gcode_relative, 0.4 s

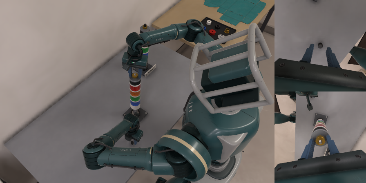R 469 -40 363, 0 0 -100, 89 45 0, 37. L 361 117 38, 0 0 -100, -98 -17 0, 38. Base. Camera -38 552 1239, 39 -47 -79, -77 -64 0

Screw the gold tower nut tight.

T1 G91 G1 X0.4 Y0.0 Z0.0 A0.0 B0.0 C44.1 S36.9
